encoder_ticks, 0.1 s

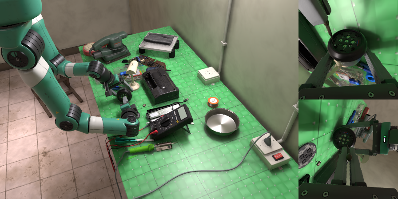R joints 20 5 76 -107 97 152, 305 -63 74, 15 95 -27, -23 30 93, 5. L joints -45 4 102 153 92 -61, 323 33 35, 48 16 -86, -87 24 -44, 69. Torso joints 255. Base. Camera 138 -986 923, 22 70 -68, 94 -34 -5
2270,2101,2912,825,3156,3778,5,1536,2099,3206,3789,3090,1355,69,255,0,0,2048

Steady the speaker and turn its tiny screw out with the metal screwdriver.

2265,2100,2909,825,3150,3775,0,1535,2099,3199,3792,3089,1357,60,254,0,0,2048
